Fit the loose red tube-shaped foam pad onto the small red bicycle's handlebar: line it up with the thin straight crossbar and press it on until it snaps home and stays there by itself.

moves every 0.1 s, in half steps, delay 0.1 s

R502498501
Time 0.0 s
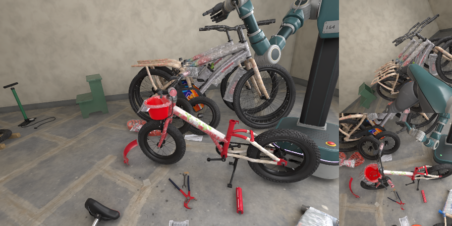C523 R559476538418527550553502585096t515488623i521606624m504606625r487607622l472604602e628534496

R504516491501496492500t500506501i500494501m500494500r500494500l500496502
R507542475506490479500t500511501i500489501m500488500r500488500l500491504
R507560464507484471500t500508501i500493501m500488500r500488500
R506564462508484469500t500505500i500495500m500495500r500495500l500496502
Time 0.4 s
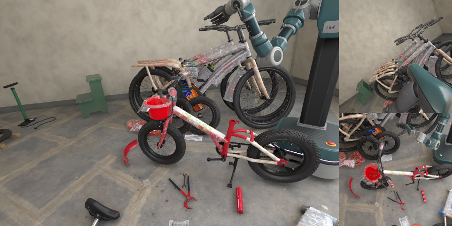C523 R559485533419537546547493588083t515497624i521596626m504595625r488595622l472596606e633538495

R506564462508484469500i500499500m500501500r500497500l501498502
R506564462506484468500t500516501i500492501m500497500r500499500e533526498
R506564462506484468500t500502500i500499500m500498500
R504562461508484469500t500511500i500495500m500496500
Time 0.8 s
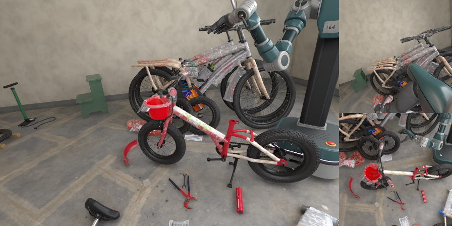C523 R560500524425553539532478592070t515507625i521591626m504593625r488593622l473593608e641544494

R505564459508484469500t500494499i500502499m500499500
R504564461506484468500
R504562461506484468500m500501500
R504562461508484469500
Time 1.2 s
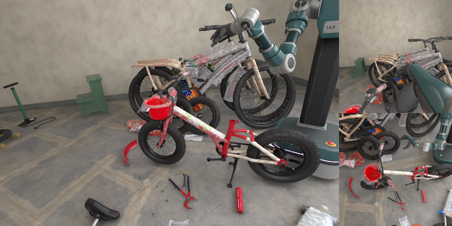C523 R561513516434567534517469593074t515503624i521592625m504592625r488593622l473592608e646547492

R504564461508482467500e519510501
R502564460506482468500e504512517
R502562460506484468500e500510517
R502562460508484469500e505506504
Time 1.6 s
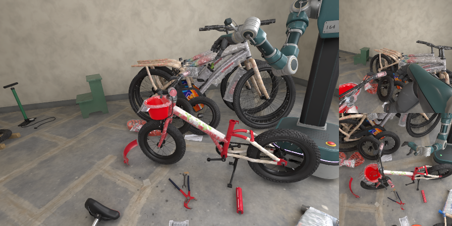C523 R562528507448579531496462592076t515501624i521593625m504592625r488593622l473592608e651550493

R502562456508484469500e509502493
R502564456506484468500e504500495
R501562458506484468500e498498499
R501562458506484468500e497496497
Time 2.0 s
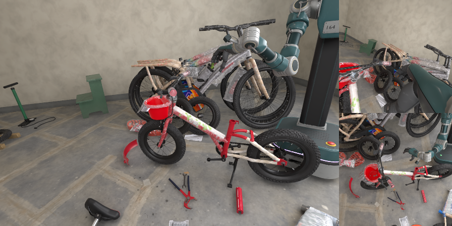C523 R562542498465588530475460588076t515501624i521593625m504592625r488593622l473592608e652550493

R502564456505482470500e496498500
R503566454504480474500e498498499
R501570453498476478500e506504502
R502574449494470483500e506512517
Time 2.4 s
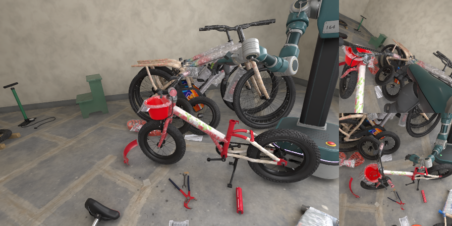C523 R562557488480593530455464582076t515501624i521593625m504592625r488593622l473592608e652550493

R503578448490466486500e511516521
R503578448488466487500e515514510
R504578444487468489500e516510504
R502578443489468489500
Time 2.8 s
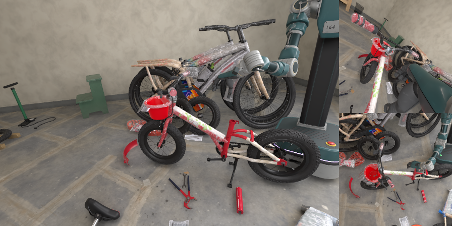C523 R563577474486597518430477568076t515501624i521593625m504592625r488593622l473592608e655553496

R501578442490466488500e498506512
R500578444490466488500e488506519
R499578446487468489500e489502513
R501576442487468489500
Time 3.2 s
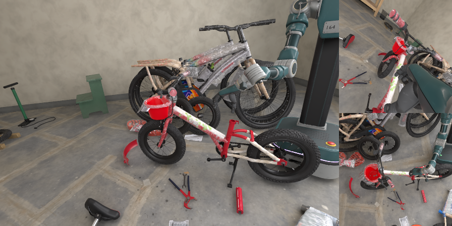C523 R563593463491599510416487552076t515501624i521593625m504592625r488593622l473592608e654554498

R501576442490466488500
R501576442490466488500
R499554459490476492500
R498522482
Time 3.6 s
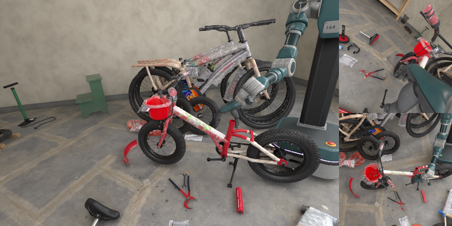C523 R563610450500600502405499531076t515501624i521593625m504592625r488593622l473592608e651552497

hold
hold
R502496501
hold
hold
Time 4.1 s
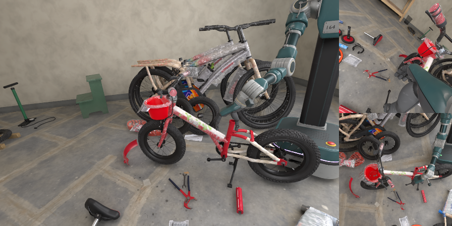C523 R563611449500600500404500529076t515501624i521593625m504592625r488593622l473592608e651552496

Re509494482
Re522490464
Re525486456
Re523482455
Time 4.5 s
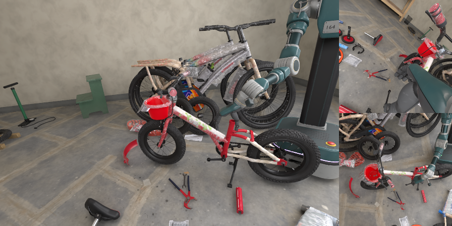C523 R563611449500600500404500529076t515501624i521593625m504592625r488593622l473592608e653551493

Re521478457
R503498499e516476457
Re514474458
Re509472460
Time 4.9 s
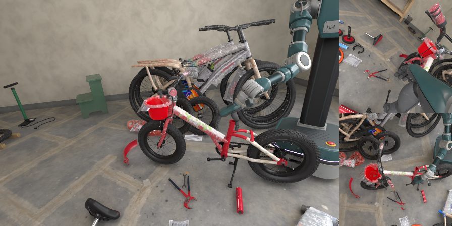C523 R563611449500600500404500529076t515501624i521593625m504592625r488593622l473592608e658546483

Re506468462
Re503466465
R503498499500500500500e500464466
Re495464468
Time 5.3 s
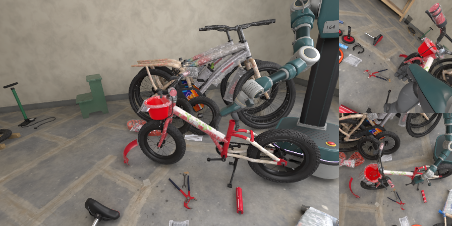C523 R563611449500600500404500529076t515501624i521593625m504592625r488593622l473592608e661540475

Re494464472
Re490464475
R502498501e487462478
Re486462482
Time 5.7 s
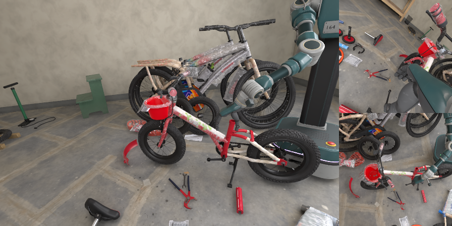C523 R563611449500600500404500529076t515501624i521593625m504592625r488593622l473592608e660532468

Re483464483
Re482466487
Re481466488
Re479468492
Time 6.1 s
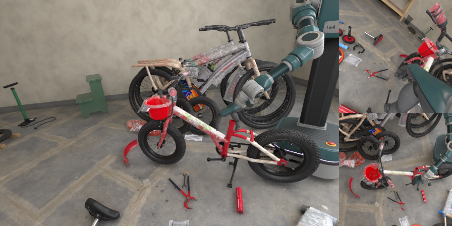C523 R563611449500600500404500529076t515501624i521593625m504592625r488593622l473592608e657523464

Re476470495
Re475472497
Re479474498
Re478476500
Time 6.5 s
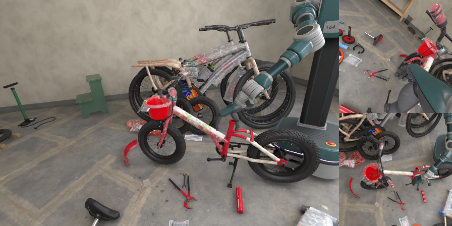C523 R563611449500600500404500529076t515501624i521593625m504592625r488593622l473592608e652515462

R502498501
hold
hold
hold
R538496474495498502500e521484484
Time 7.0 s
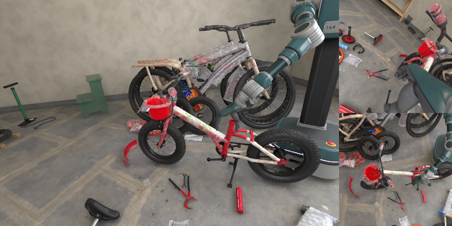C523 R563611449500600500404500529076t515501624i521593625m504592625r488593622l473592608e650513461

R572496446490498505500e544472470
R573496442490500505500e547480473
R556500459492500503500e530486484
R547500467493500502500e515478489
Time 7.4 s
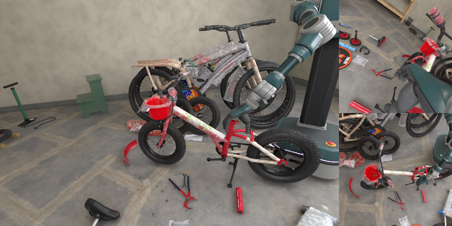C523 R574611440498600494404499528076t515501624i521593625m504592625r488593622l473592608e658508457

R539498472496500500500e503478493
R522498483497500501500e499488497
hold
hold
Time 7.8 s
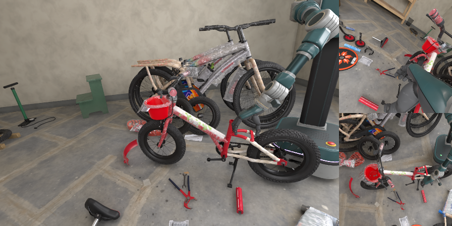C523 R581611434497599490404499528076t515501624i521593625m504592625r488593622l473592608e660504455

hold
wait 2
R502496501
hold
hold
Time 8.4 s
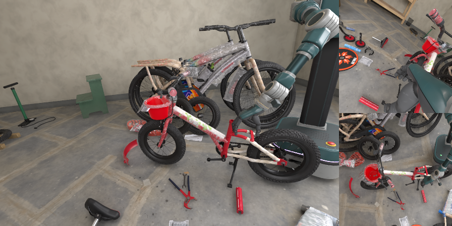C523 R581611434497599490404500528076t515501624i521593625m504592625r488593622l473592608e660504455

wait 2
R502504501
R502510501e496512500
R502518501e496520500
R502522501e497526501
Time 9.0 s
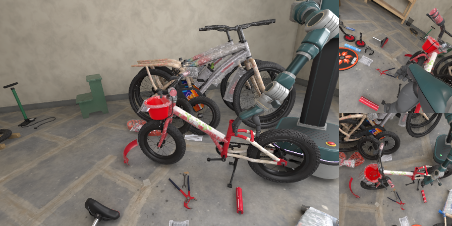C523 R581612434497599490404500528076t515501624i521593625m504592625r488593622l473592608e660505455

R502528501e499532502
R502536501e497540501
R502542501e497546501
R502546501e497550503
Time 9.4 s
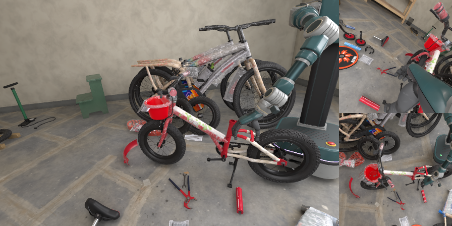C523 R581619434497599490404500528076t515501624i521593625m504592625r488593622l473592608e660512455

R502548501e497552503
R502548501e499552504
R500542500e499546502
R500540500e497544501
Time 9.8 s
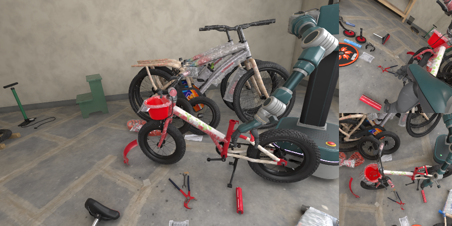C523 R581630434497599490404500528076t515501624i521593625m504592625r488593622l473592608e660522455

R500542500e497546501
R502542501e499546502
R503538499e500542500
R503540499e499546502
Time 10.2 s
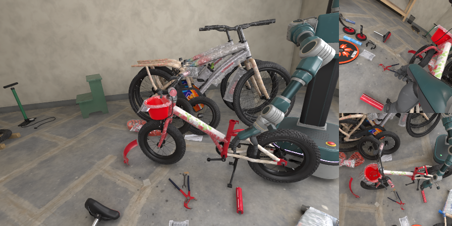C523 R581639434497599490404500528076t515501624i521593625m504592625r488593622l473592608e660532455

R502538501e499542502
R502536501e497538501
R500538500e497542501
R500540500e497544501
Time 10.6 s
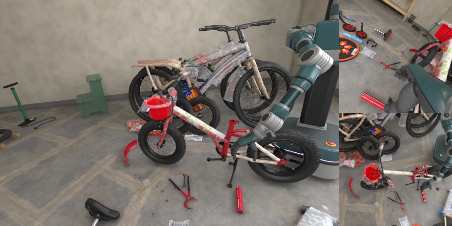C523 R581648434497599490404500528076t515501624i521593625m504592625r488593622l473592608e660541455

R502542501e499546502
R502538501e499544502
R502534501e499538502
R500530500e497536501
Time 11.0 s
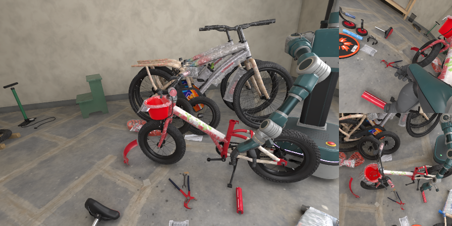C523 R581658434497599490404500528076t515501624i521593625m504592625r488593622l473592608e660552455

R500530500e498534499
R500538500e497540501
R502544501e497548501
R502542501e499546502
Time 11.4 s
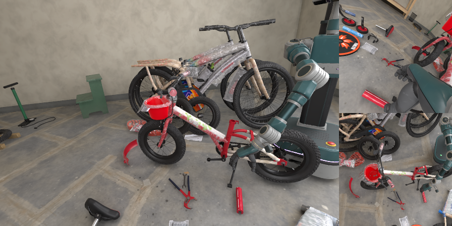C523 R581665434497599490404500528076t515501624i521593625m504592625r488593622l473592608e660558455

R500536500e500542500
R500538500e499544502
R502540501e497542501
R502540501e497544501
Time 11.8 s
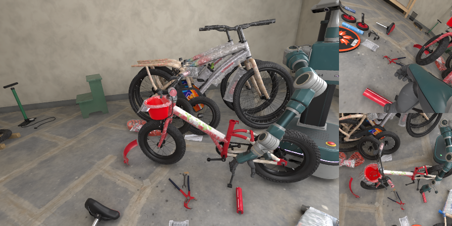C523 R581674434497599490404500528076t515501624i521593625m504592625r488593622l473592608e660567455

R500538500e499542502
R501534498e500540500
R500540500e497544501
R502542501e497544501
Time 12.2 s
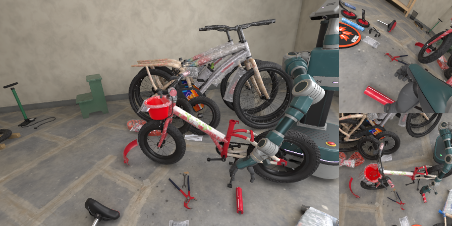C523 R581683434497599490404500528076t515501624i521593625m504592625r488593622l473592608e660576455

R502540501e499542502
R500534500e500540500
R500540500e499544502
R500540500e497544501
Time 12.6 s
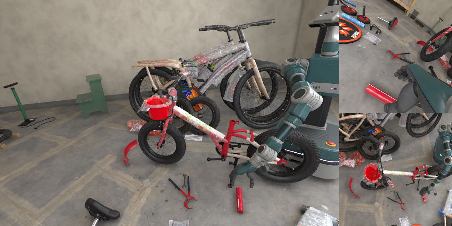C523 R581692434497599490404500528076t515501624i521593625m504592625r488593622l473592608e660585455

R500540500e497544501
R500540500e499544502
R502538501e499542502
R502532501e500536500
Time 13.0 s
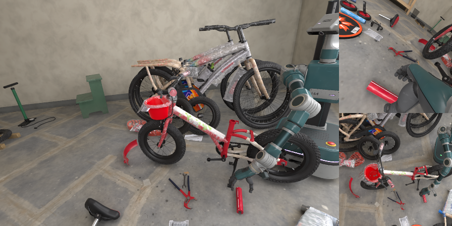C523 R581702434497599490404500528076t515501624i521593625m504592625r488593622l473592608e660596455

R500530500e500534500
R500528500e499532497
R500522500e499526497
R500514500e503520499
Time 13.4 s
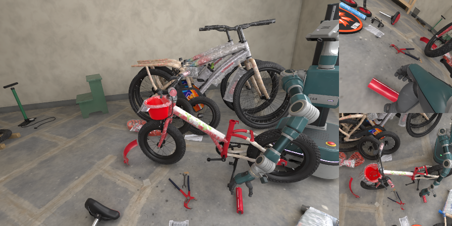C523 R581708434497599490404500528076t515501624i521593625m504592625r488593622l473592608e660601455

R502508501e502512501
R502504501
hold
hold
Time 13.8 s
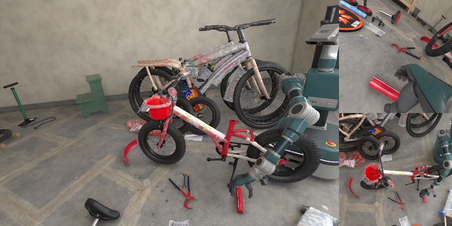C523 R582710434497599490404500528076t515501624i521593625m504592625r488593622l473592608e660603454

hold
R500506500e497508501
R500520500e497524501
R500534500e497538501
R502538501e500542500
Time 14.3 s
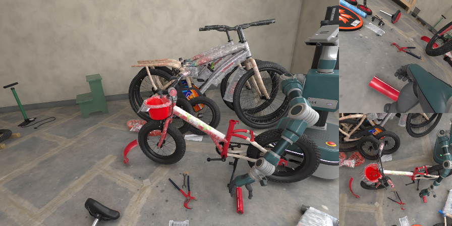C523 R581713434497599490404500528076t515501624i521593625m504592625r488593622l473592608e660606455

R502532501e500534500
R500514500e496518500
Re497506501
hold
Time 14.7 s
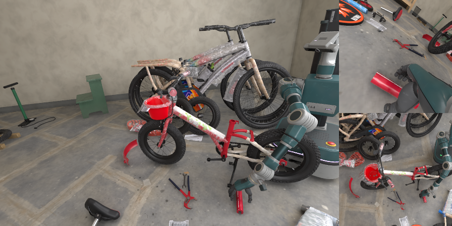C523 R582719434497599490404500528076t515501624i521593625m504592625r488593622l473592608e660612454

hold
hold
R496506499t500503500i500498500m500498500r500499500l499498501
R493510497t500509500i500492500m500493500r500493500l499492501
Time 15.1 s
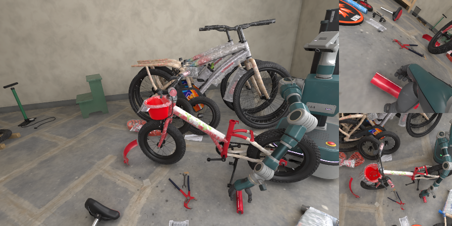C523 R581719434497599490404500528076t515501624i521593625m504592625r488593622l473592608e660612454

R494510500t500513500i500487500m500488500r500488500l500488501
R498506499498500499500t500513500i500487500m500488500r500488500l500488500
R500504500t500511500i500488500m500488500r500488500l500489500
Rt500510500i500488500m500488500r500488500l500496500
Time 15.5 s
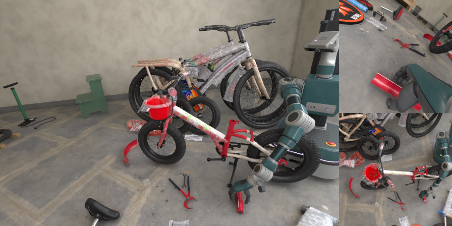C523 R580722433497599490404500528048t515515624i521578625m504579625r488580622l473578609e658614456

Rt500508500i500495500m500495500r500495500l500496500
Rt500502500i500496500m500495500r500495500l500496500
Rt500503500
Rt501515496i500491498m500495498r500493500l500495500
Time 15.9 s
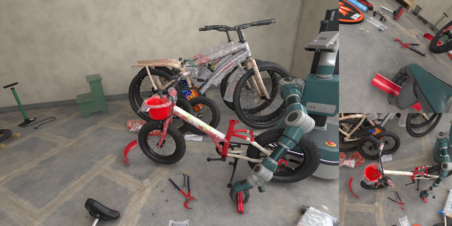C523 R580722433497599490404500528032t515522624i521570625m504570626r488570622l472571609e658615456

Rt503533488i499483495m500492497
R500498500t504538484i499480493m500490496r500494498
Rt502531488i500482494m500491497r500493498
Rt501527490m501490497r501494498l500497500
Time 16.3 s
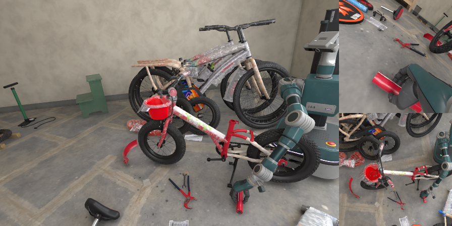C523 R580722433497599490404500528026t516528623i520569625m504569625r487567622l472568609e658615456

Rt500521493i500486496m501492498r501496499
Rt499515496i499490498m500495499
Rt499510498i499493499m500497499r500498500
Rt498506499i500495499m500498499r500499500
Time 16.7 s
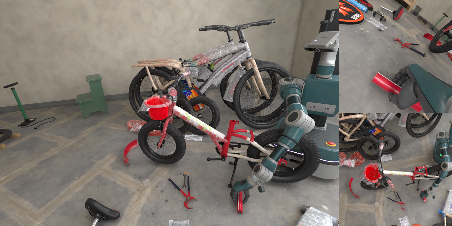C523 R580722433497599490404500528025t516528623i521567625m504567625r488566621l472565609e658614456

Rt498503499i500497499m500499499
Rt499502500i500498500
R500496500t499500500i500499500m500501500
R500488500m500501501e493488502
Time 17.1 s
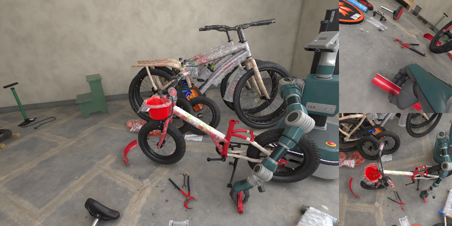C523 R580722433497599490404500528026t515525624i521567625m504567624r488566622l472565609e658614456

R500474500t500502500m500499501l500499500e495476502
R500462500t500502500e497466503
R502454501e497458501
R499446502t500501500e498450499
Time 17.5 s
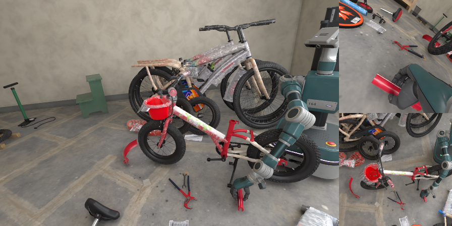C523 R580714433497599490404500528027t515525624i521566625m504567626r488566622l472564609e658606456

R500442500e501446498
R501446498e501450498
R502456501e498460499
R502462501e497466501
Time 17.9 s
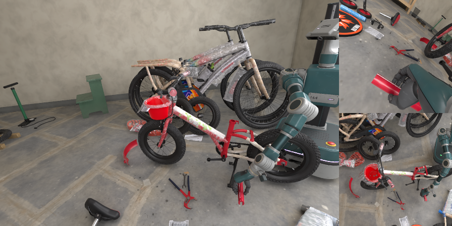C523 R580704433497599490404500528027t515524625i521566625m504567626r488566622l472564609e658597455

R500460500e497466503
R500456500i500500501e497460501
R500458500e497462501
R500460500e497464501
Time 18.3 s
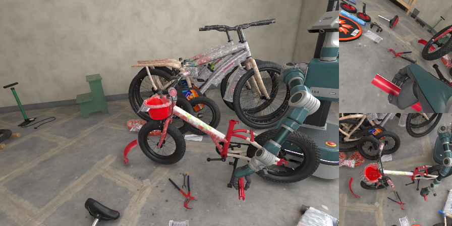C523 R580695433497599490404500528028t515524625i521567626m504567626r488566622l472564609e658589455

R500462500i500499499e499466502
R502462501e499466502
R502458501e499462502
R500454500e497460501
